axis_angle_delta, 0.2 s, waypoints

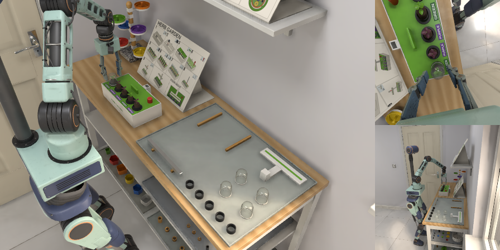R 392 392 133, 0 0 -100, -100 0 0, 58. Base. Camera -151 -935 1058, 44 60 -67, 80 -60 0

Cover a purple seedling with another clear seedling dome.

position: 0.3 -2.1 3.1; rotation: 0.64 -0.76 0.16 0.1
base: 0.0 0.0 0.0
